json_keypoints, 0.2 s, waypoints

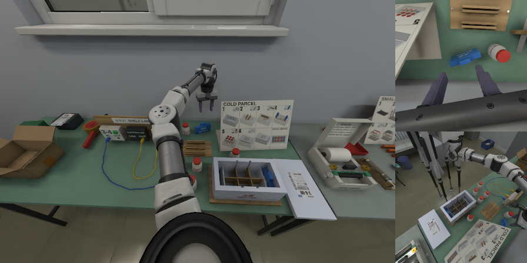R 906 -69 210, 0 0 -100, -20 98 0, 54. Base. Camera 252 -2 661, 72 -2 -70, -3 -100 0
{"arm": {"points": [906.3, -68.7, 329.8, 913.8, -105.0, 209.8, 898.7, -33.0, 209.7]}, "base": [0.0, 0.0, 0.000]}

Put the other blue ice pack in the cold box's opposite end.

{"arm": {"points": [928.5, -56.4, 308.8, 940.1, -91.8, 188.9, 918.8, -21.4, 188.6]}, "base": [-0.2, 0.1, 0.000]}
